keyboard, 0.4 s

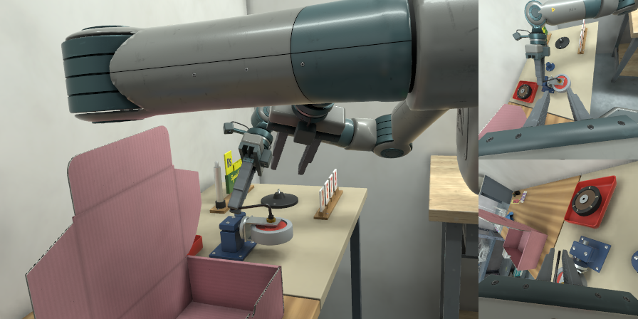R -41 365 1013, -38 70 -61, 7 68 73, 20. L 79 239 882, -19 75 64, 96 27 -2, 44. Base. Camera 494, -2 24 97, 100 8 0

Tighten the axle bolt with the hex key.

R> r1 s3 i16 q1
